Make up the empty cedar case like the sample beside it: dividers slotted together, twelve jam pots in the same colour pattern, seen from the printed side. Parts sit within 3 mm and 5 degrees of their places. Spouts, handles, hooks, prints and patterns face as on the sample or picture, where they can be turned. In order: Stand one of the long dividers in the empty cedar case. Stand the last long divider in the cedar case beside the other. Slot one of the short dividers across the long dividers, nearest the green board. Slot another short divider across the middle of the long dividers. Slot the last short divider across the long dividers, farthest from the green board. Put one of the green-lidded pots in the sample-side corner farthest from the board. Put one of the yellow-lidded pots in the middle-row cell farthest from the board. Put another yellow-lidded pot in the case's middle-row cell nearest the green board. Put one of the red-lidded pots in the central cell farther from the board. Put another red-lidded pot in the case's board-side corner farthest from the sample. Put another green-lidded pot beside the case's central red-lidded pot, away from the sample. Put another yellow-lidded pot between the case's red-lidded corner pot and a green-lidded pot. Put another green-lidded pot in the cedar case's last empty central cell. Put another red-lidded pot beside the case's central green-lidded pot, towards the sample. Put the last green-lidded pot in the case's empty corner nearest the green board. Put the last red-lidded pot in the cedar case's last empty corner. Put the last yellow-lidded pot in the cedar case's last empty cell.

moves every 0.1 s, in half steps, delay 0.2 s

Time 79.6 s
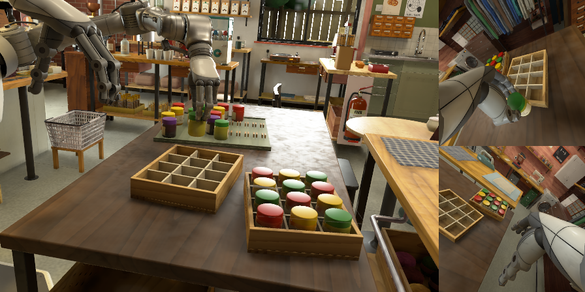C518 R448526391500600500598500480104t509490633i525612635m506613635r489613631e364514346 L492556486499600500462500592037t514478634i525424635m507426635r489453560e431499580

L506500408499462498500t500484497
L508500408499462496500t500483497e513490402
L507498406499462496500t499483497e508492395
L508498408499462498500t499483497e505498390
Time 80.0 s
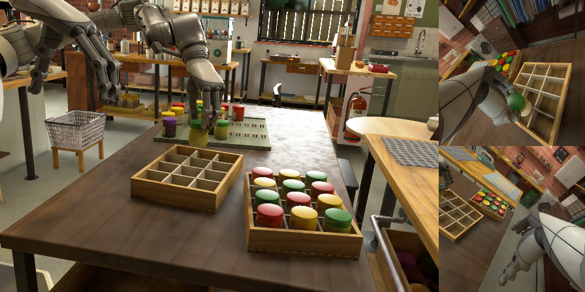C518 R448526391500600500598500480104t509490633i525612635m506613635r489613631e364514346 L494556466499600500438499578037t514478634i525424635m507426635r489453560e435496563

L508498408501462498500t499484496
L509498412501462498500t499484496
L507498419499462498500t499484496
L506498429499462496500t499484497
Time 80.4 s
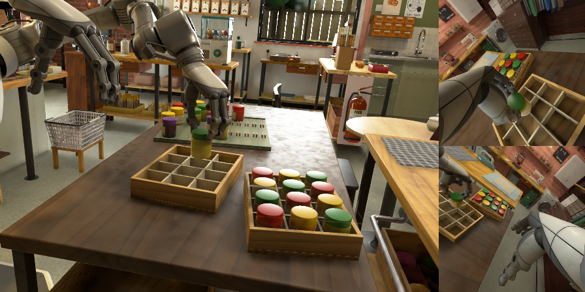C518 R448526391500600500598500480104t509490633i525612635m506613635r489613631e364514346 L497556446499600500419499558037t514478634i525424635m507426635r489453560e436494541

L504498444501462496500t499484497
L502498458501464498500t499484497e478514411
L500498471499472498500t499483497i500509498e481512430
L499498484499482498500t499483497e486512454
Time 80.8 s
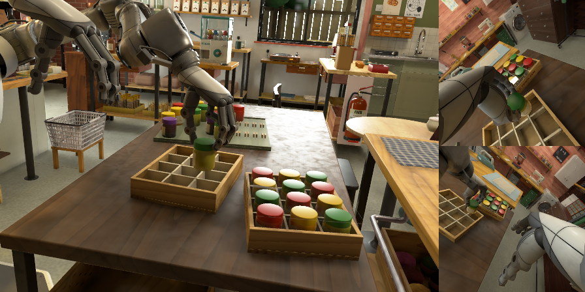C518 R448526391500600500598500480104t509490633i525612635m506613635r489613631e364514346 L499556430500600500406500533037t514478634i525424635m507426635r489453560e433496520

Lt499484497e494510473
L499498502t499484496
Lt498484496
Lt498484496
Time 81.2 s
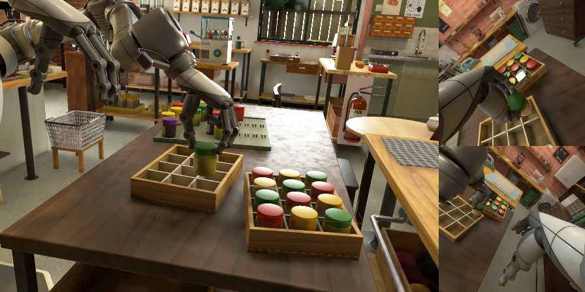C518 R448526391500600500598500480104t509490633i525612635m506613635r489613631e364514346 L499556426500600500402500519037t514478634i526424635m507426635r489453560e431497511

Lt498484497
Lt498484497
Lt498484497
L498498507t498483497
Lt498483497
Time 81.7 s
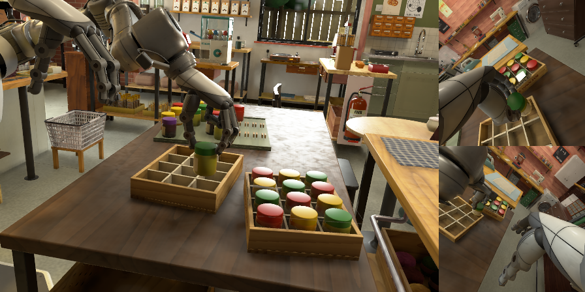C518 R448526391500600500598500480104t509490633i525612635m506613635r489613631e364514346 L499556426501600500402501519037t514478634i526424635m507426635r489453560e431497511

Lt498484497i498509498
Lt498484496
L499496502500498500500t498484496
L499500502t498484496
